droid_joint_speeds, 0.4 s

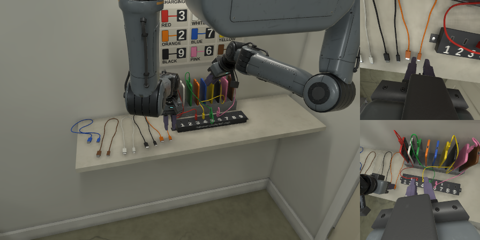R joints -23 -6 -20 114 14 -55 -23, 409 -71 1015, 58 21 -79, 34 -94 0, 21. L joints -1 3 -22 78 -9 -76 29, 375 113 843, 0 0 -100, -3 -100 0, 21. Torso joints 748. Base. Camera -553 337 1514, 80 -23 -56, -27 -96 1

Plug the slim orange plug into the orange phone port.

[0.00, 0.00, 0.00, 0.00, 0.00, 0.00, 0.00, 0.78, -0.06, 0.04, -0.08, -0.14, 0.06, 0.21, 0.02, 0.77, 0.000, 0.000, 0.000, 0.000]
